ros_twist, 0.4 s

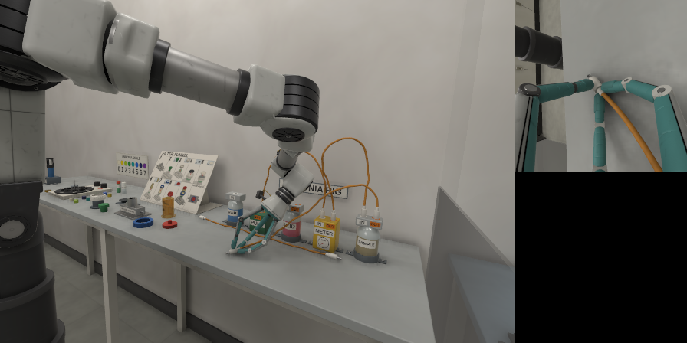R 476 -168 15, -55 37 -75, 62 -41 -67, 10, tips 0 -18 199, 8 2 196, -8 2 196. Base. Camera -36 -650 358, 77 62 -14, 63 -77 3

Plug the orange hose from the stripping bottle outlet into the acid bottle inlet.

twist: {linear: {x: 0.000, y: 0.000, z: 0.000}, angular: {x: 0.00, y: 0.00, z: 0.00}}
gripper: {position: 0.000}
thumb: {thumb_x: 0.000, thumb_y: 0.004, thumb_z: 0.003}
index: {index_x: 0.000, index_y: 0.000, index_z: 0.000}
middle: {middle_x: -0.002, middle_y: 0.003, middle_z: 0.001}
cmd_vel: {linear: {x: 0.000, y: 0.000}, angular: {z: 0.000}}
